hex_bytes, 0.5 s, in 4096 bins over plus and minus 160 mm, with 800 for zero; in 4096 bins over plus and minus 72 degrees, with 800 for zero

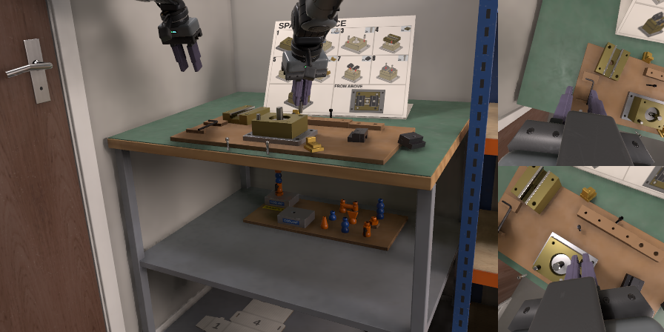R 109 237 1184, -8 89 44, 98 0 18, 9. L -164 159 1326, 15 93 34, 91 0 -41, 32. Base. Camera 341, -2 32 95, 100 6 0

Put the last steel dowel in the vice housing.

7B5801890800800800FFF800800800800800800A9C800800800
